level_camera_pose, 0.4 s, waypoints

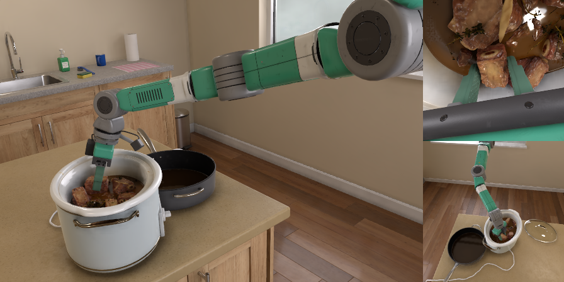R -328 491 962, -30 95 -6, 18 -1 -98, 40. Base. Camera 640, -2 37 93, 100 4 0
R418623490470595494518499402040 B500500500

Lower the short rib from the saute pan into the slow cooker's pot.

R418623490470595493519499402055
